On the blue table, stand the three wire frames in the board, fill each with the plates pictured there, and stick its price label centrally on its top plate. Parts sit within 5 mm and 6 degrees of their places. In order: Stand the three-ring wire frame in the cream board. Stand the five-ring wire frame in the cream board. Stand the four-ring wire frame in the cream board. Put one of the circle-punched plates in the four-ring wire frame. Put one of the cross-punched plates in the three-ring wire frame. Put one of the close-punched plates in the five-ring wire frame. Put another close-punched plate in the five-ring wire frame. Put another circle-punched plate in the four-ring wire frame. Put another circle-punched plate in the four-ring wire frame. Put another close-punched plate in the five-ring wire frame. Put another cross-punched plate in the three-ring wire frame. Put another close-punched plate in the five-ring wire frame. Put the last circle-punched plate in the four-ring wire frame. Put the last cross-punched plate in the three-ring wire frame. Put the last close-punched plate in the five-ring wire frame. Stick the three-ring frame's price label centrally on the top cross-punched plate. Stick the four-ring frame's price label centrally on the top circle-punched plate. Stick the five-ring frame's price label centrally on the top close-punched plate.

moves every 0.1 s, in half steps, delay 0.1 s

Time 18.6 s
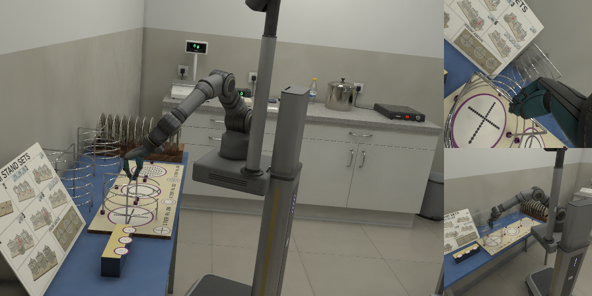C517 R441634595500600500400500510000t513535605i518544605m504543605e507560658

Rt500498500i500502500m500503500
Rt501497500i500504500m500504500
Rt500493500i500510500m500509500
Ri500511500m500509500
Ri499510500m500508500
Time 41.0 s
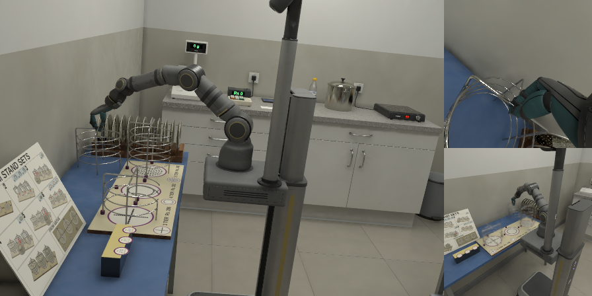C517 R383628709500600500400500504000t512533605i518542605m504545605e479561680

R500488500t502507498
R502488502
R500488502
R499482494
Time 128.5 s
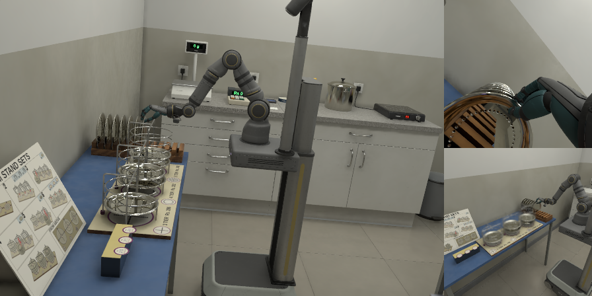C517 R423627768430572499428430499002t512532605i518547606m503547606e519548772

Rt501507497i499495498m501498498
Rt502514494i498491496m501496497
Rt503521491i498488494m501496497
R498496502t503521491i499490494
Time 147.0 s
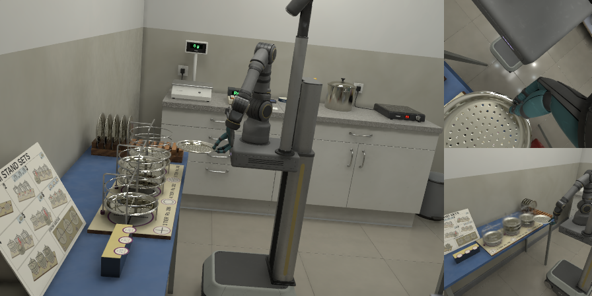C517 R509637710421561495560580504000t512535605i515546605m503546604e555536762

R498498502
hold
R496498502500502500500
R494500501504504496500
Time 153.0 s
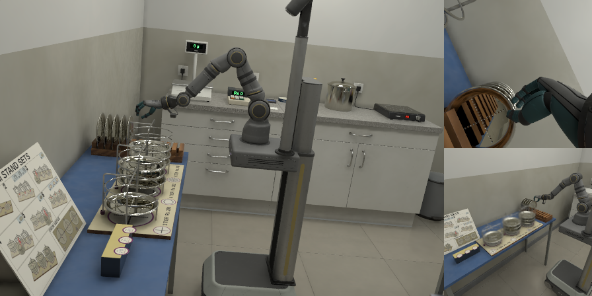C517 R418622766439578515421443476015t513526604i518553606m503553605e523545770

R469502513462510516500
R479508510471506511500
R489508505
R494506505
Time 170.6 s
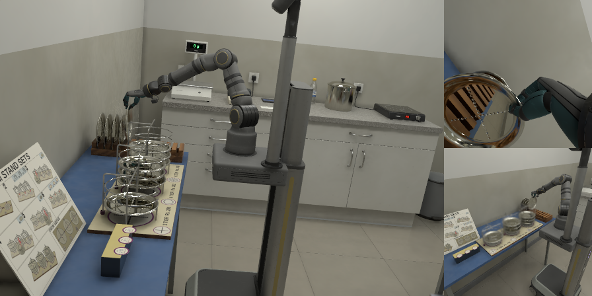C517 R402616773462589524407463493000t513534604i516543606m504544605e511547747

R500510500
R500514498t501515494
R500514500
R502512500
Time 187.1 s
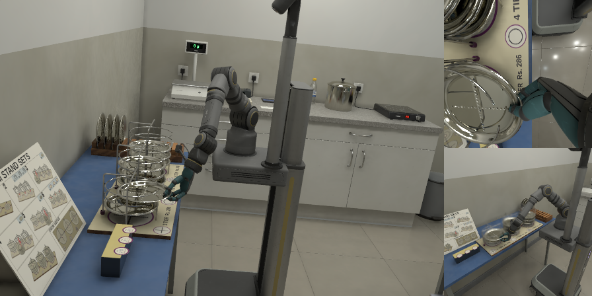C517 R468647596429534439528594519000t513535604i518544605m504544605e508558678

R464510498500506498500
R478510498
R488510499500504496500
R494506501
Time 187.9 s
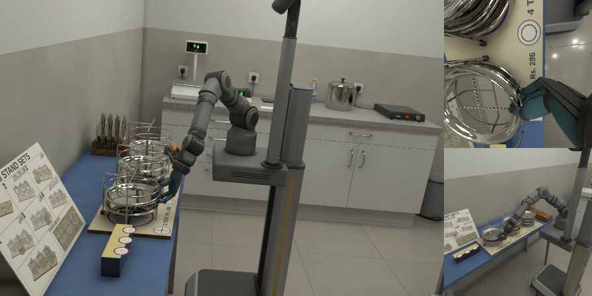C517 R460650596427535441530593519000t513535604i518544605m504544605e504563678

Rt498513495
hold
R498496504
hold
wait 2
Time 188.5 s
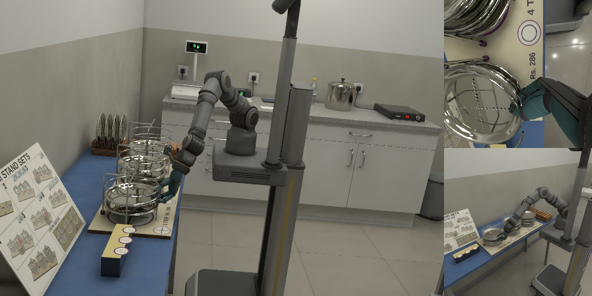C517 R460650596427535441530593519000t513535604i518544605m504544605e504563678

hold
Rt499507498i499494498m500498499
Rt501500500i500499500m500499500
Rt500499500i500501500m500501500
Rt500498500i500501500m500502500
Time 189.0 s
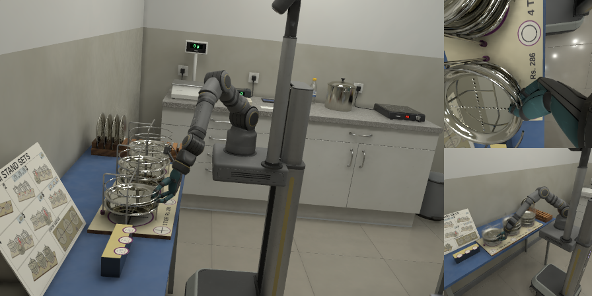C517 R460650596427535441530593519000t514534604i518545606m504545605e504563678

Rt499498499i500502499m500502499
Rt499497500i500502500m500503500
Rt499493500i500508499m500507500
Ri500508499
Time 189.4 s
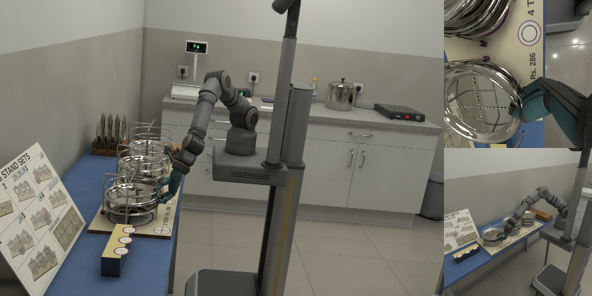C517 R459650596427535441530593519004t513531604i518548606m504548605e504562678

Ri500507499
R500498502i500503500
R500496502i500499501
Rm499503501
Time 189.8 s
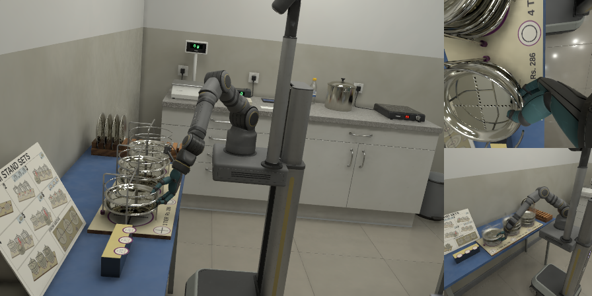C517 R459650596427535441530593519015t512526604i518555605m504552605e504562678

R500494502
hold
R504494504
R509496505m500499500
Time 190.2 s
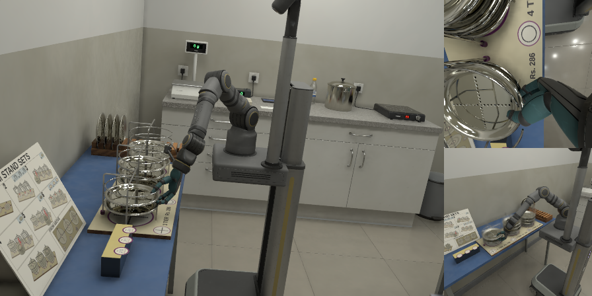C517 R460649596427535441530593519016t512525604i518554606m503554606e504562678

R513494507
R517494508i499498500
R521494510
R527492511i499498499
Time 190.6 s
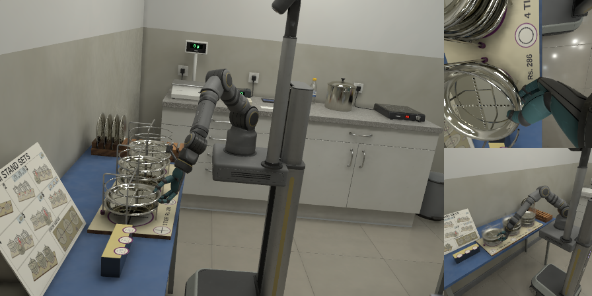C517 R462648597427535441530593519016t512525604i518554606m503553605e505561678

R534490514i500498499
R538484516i500500499
R534484516
Ri500501501
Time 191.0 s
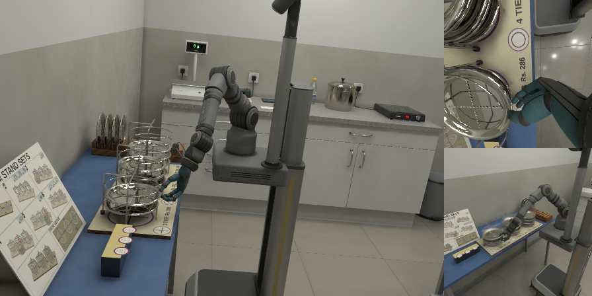C517 R467647599427535441530594519015t512525604i517552605m503553605e508558679

R511496505
R502498502
hold
hold
R500498500503514494500
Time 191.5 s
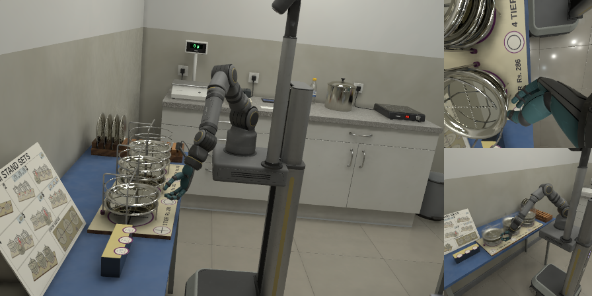C517 R469646599427535441530593519015t512525604i517553606m503553605e509556680

R502496496505526489500
R503496494508538483500
R505496493510540483500
R505496493510542481500
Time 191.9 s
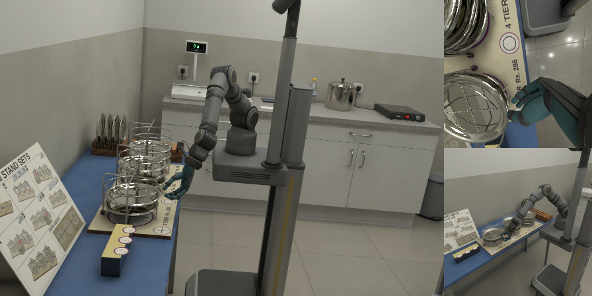C517 R469646599423540450536592517015t512525604i517553606m503553605e509558679

R505494493510542481500
R505494493510542481500
R503494492510542481500
R499498492510542483500
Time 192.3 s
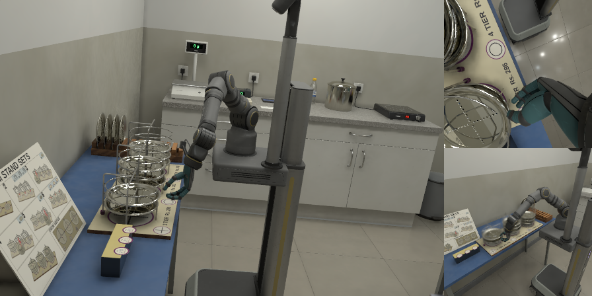C517 R470645599419551471549586512015t512525604i517553606m503553605e507563675

R493500493510540483500
R479506496507528487500
R470510497
R466514502502506498500
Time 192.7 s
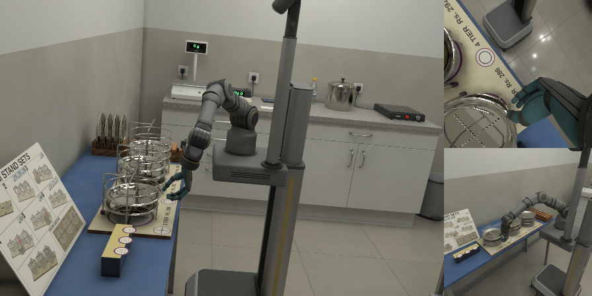C517 R470646598420559492559580505015t512525604i517553606m503553605e506571670

R470512501
R478510502
R484506502
R490502501
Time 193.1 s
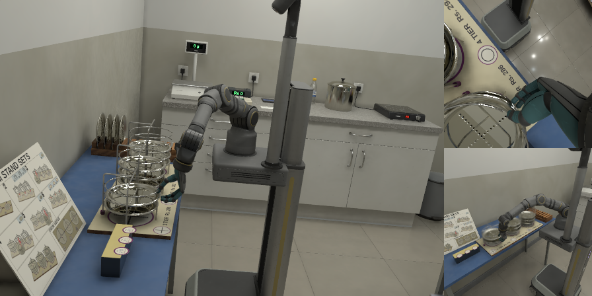C517 R465648598420560495560580504015t512525604i517553606m503553605e505575668

R494500501
hold
Rt500501501i501495500m500497500
Rt500503501i501493500m500494500
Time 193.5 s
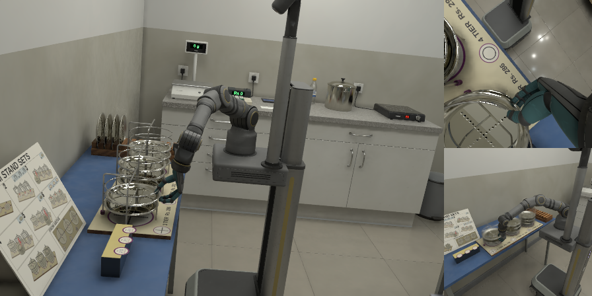C517 R463649598420560495560580504015t512525604i517553606m503553605e504576668

Rt500504500i500493499
Rt500506500i500492499m500494500
Rt500506500m500494500
Rt500505500i500499500m500495500
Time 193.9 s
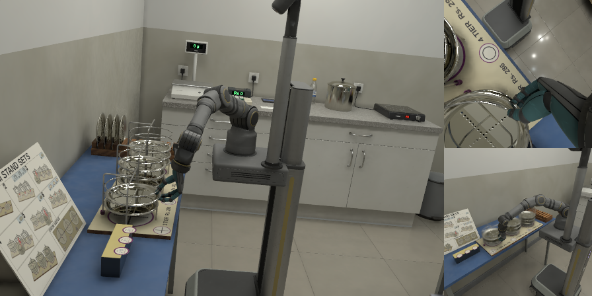C517 R464649598420560495560580504005t512529605i518545606m503547606e504576668

Rt501506498i499495498m501499499
Rt502512495i499491496m501498498
Rt502517492i499487494m501496496
hold
Rt502518493i497487495m500495498
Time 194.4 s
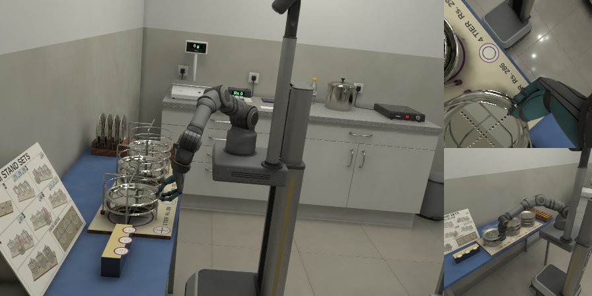C517 R463649598420560495560580504000t513531604i519543605m504543605e504576668

Rm500496499
R498498502
Rt502515494i500489495m500497499
Rt502516494
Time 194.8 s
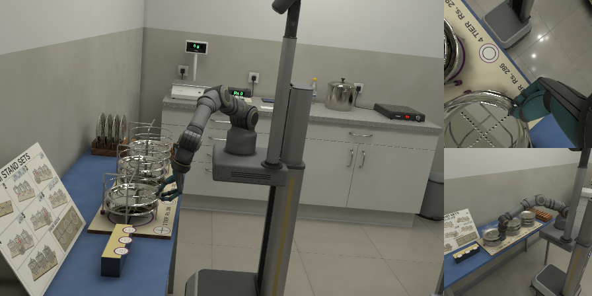C517 R464649598420560495560580504000t512531604i516543606m504543605e504576668

R498498502i500489495
R496496502t502518493i497488495
R494496501
R492496499
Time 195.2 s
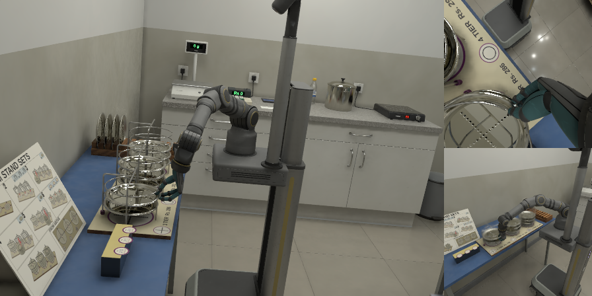C517 R463649598420560495560580504000t513531604i518543606m504543605e504576668

R492498499i502487494
R492500501
R492502503t501509497i502492497m500498499
R494504503t499500500i498500500m500499500
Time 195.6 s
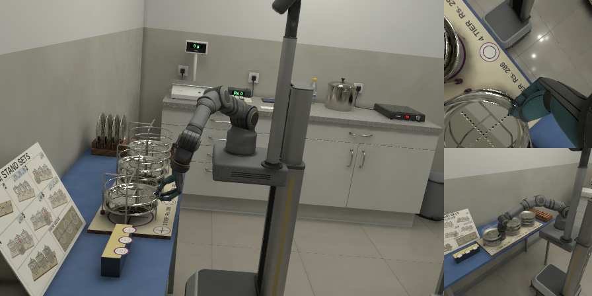C517 R463648597420560495560580504000t512531604i515543605m503543605e504577668

Rt500499500i498501500m500501500
Rt500499500i498501500m500502500
Rt500499500i499502500m500503500
Rt500498500i499503500m500504500
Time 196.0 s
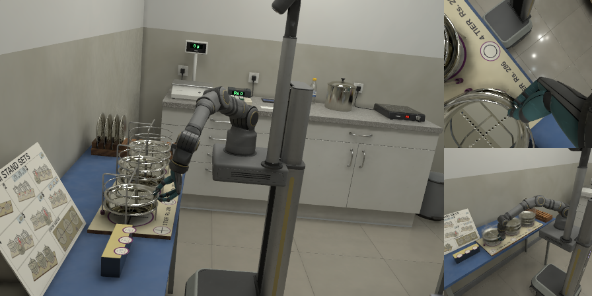C517 R462649597420560495560580504003t512529605i514545606m503544605e504577668

Rt500494499i500508499m500508500
Rt501495500i502507500
Rt501498500i503505500
R504496502t501501500
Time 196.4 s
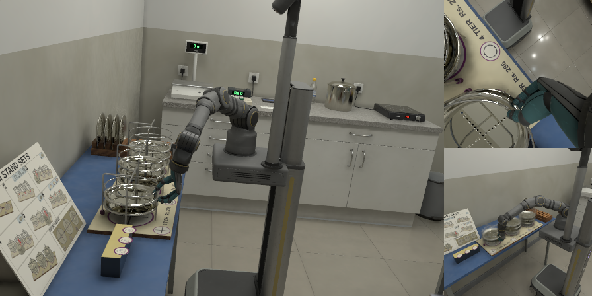C517 R462649597420560495560580504014t512525604i514551605m503551605e504577668

R514490502i502501500
R532482503t500501500
R557472502i501500500
R567464505498502500500
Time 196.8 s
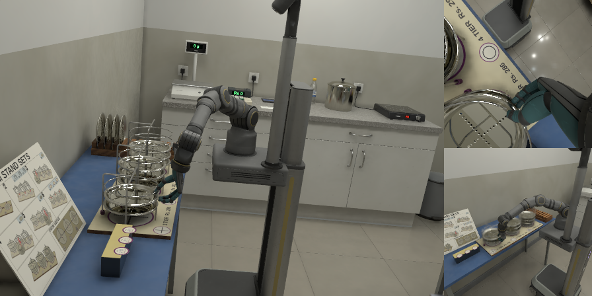C517 R464648597420560495560580504015t513525604i517553605m503553605e504576668

R562454513492510499500
R541446526484522498500
R518440536477532496500
R495436545472542497500
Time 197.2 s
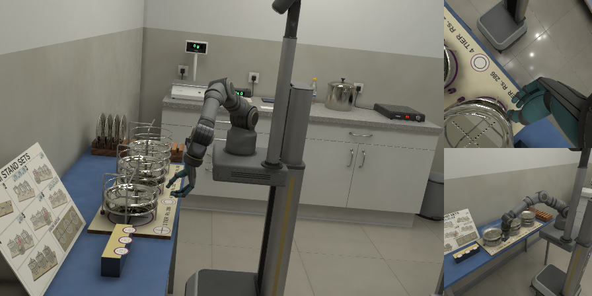C517 R474642599420560496560580499015t513526604i517553605m503553605e508567671

R475432551466550498500
R454430557462558498500
R438430563456564499500
R425430568451570497500
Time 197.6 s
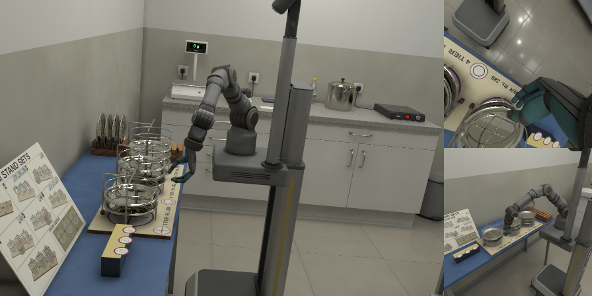C517 R472631606421561505557576470015t513526604i517553605m503553605e509556681

R414434576447572498500
R404436583445574498500
R399442591443576498500
R396448598439578498500
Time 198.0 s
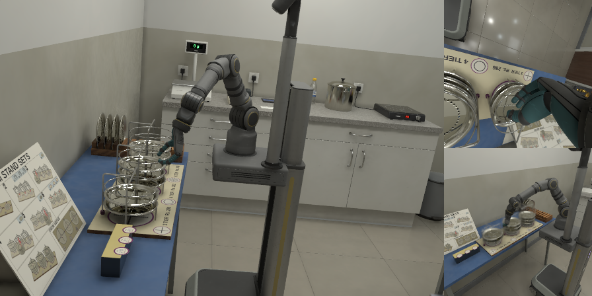C517 R459621618426565517538561431015t513526604i517553605m503553605e512546693

R395458606437578497500
R393466612435578497500
R394472620435578497500
R397478626434578499500
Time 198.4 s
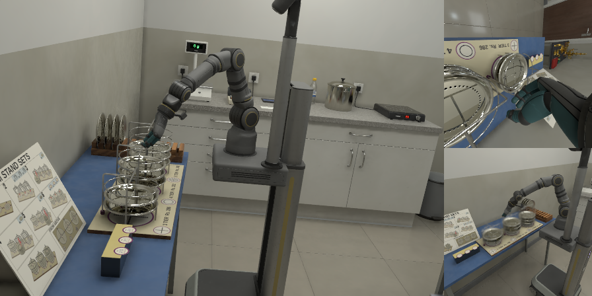C517 R443614634437574523503532405015t513526604i517553605m503553605e516541704

R400482632434576501500
R406486637432576503500
R411488640432574505500
R419490644435572509500
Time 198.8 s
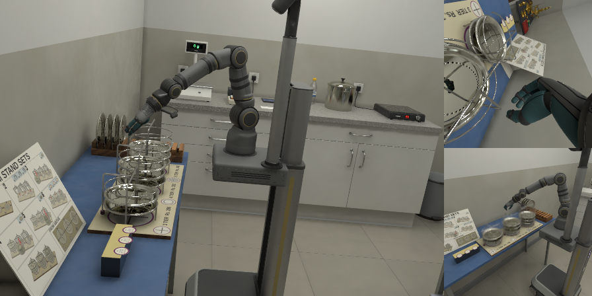C517 R427611654447582519462497408015t513526604i517553605m503553605e519539710

R427490645437570513500
R435490644439566517500
R443492641442562520500
R450492636444558522500
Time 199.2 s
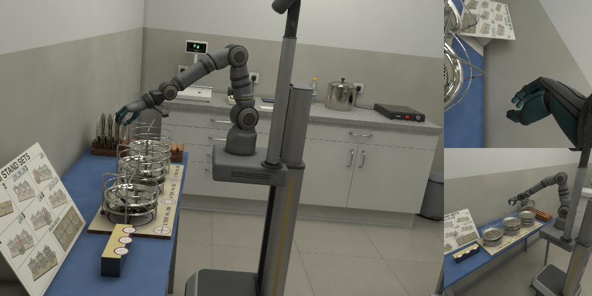C517 R415609676448585509431464437015t513526604i517553605m503553605e519538713

R460494629448554524500
R468494618454548523500
R475494605460542522500
R481494587468534520500
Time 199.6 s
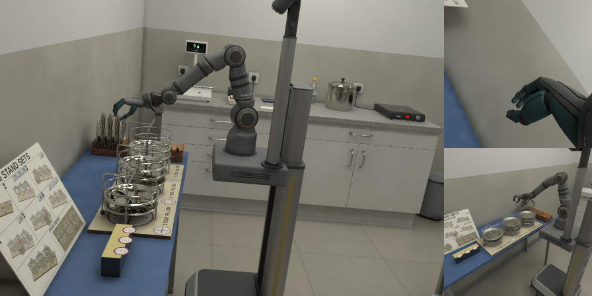C517 R407608696439579501423442474015t513526604i517553605m503553605e517539716

R487496566476526517500
R493498545483516512500
R497498525491508507500
hold
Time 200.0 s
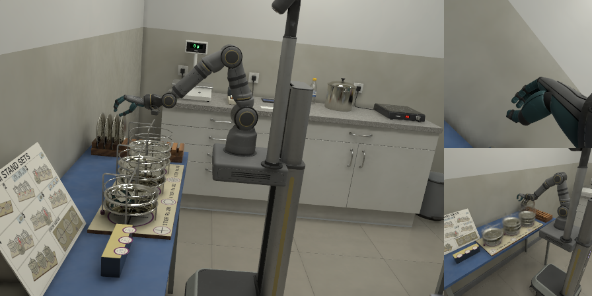C517 R405607708432573500427432496015t513526604i517553605m503553605e515540717

hold
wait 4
R498502500
hold
hold
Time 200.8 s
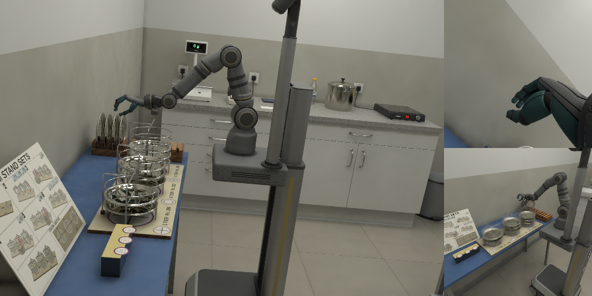C517 R405607710431572499428431499015t513526604i517553605m503553605e515540717

R500500500
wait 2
B500498500
B500490500
B500477500
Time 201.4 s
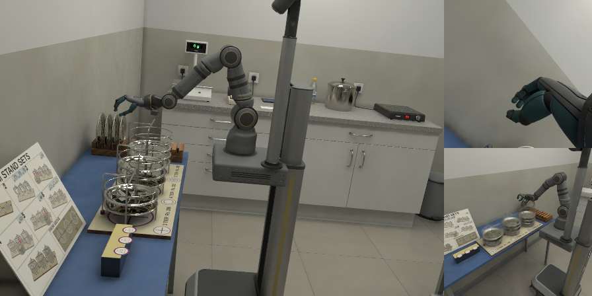C517 R405607710431572499428431499015t513526604i517553605m503553605e514540717

B500462500
B500450500
B501441499
B501435499
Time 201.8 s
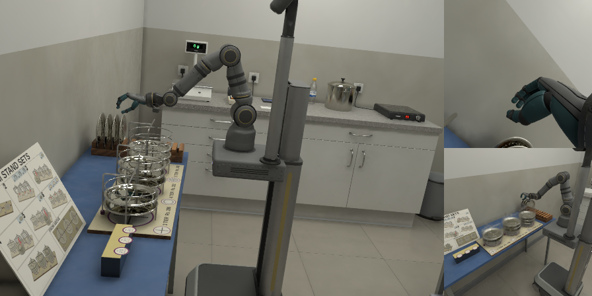C517 R404607726431572499428431499015t513526604i517553605m503553605e514540730

B500432500
B500433500
B500437500
B501445499
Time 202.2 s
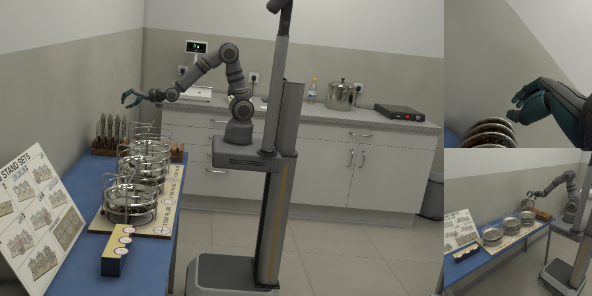C517 R404607752431572499428431499015t513526604i517553605m503553605e514540756

B500456500
B500470500
B500484500
hold
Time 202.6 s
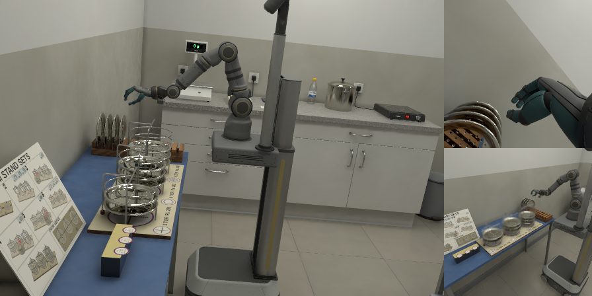C517 R404607769431572499428431499015t513526604i517553605m503553605e513540774

hold
hold
hold
R498532500
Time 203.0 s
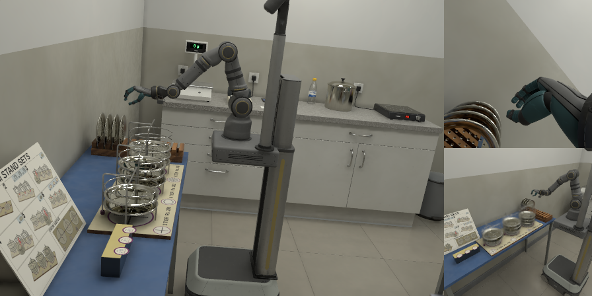C517 R403607769431572499428431499015t513526604i517553605m503553605e513540776

R498562498
R500584496
R498584496
R490570497
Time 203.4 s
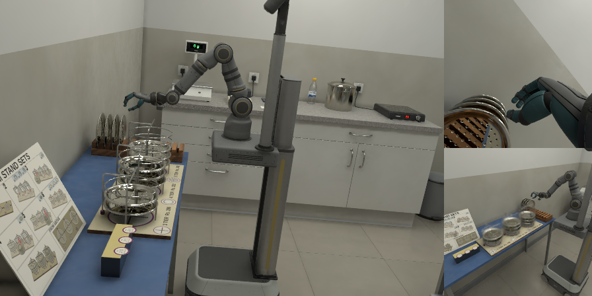C517 R403616768431572499428431499015t513526604i517553605m503553605e508542775

R478556498
R472540501
R474530501t500503500i500497500m500498500
R482518502t500505500i500495500m500496500
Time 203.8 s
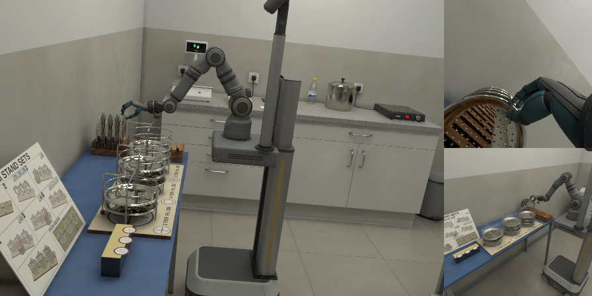C517 R400625768431572499428431499015t513526604i517553605m503553605e499547774

R488510501t500505500i500494500m500496500
Rt500505500i500494500m500495500
Rt500505500i500494500m500495500
Rt500505500i500494499m500495500
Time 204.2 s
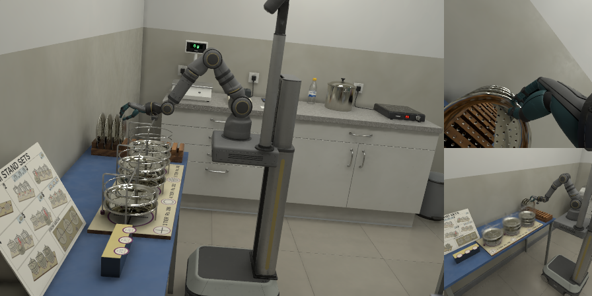C517 R398627768431572499428431499003t513531605i517547606m503548605e496549773

Rt500500499i500498499m500495500
Rt500507498i500493498m500499499
Rt501514495i499490496m500498498
R500494502t502520492i499487494m501496497
R500484502t502518492
R500462502
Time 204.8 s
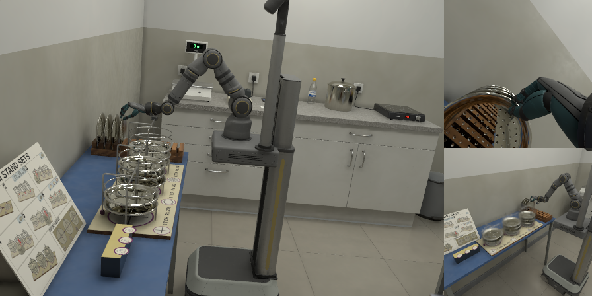C517 R398627768431572499428431499000t513533605i518544606m503545605e496549773

R500438500m500496498
R500418500i497488495
R500408500
R506410499500498498500
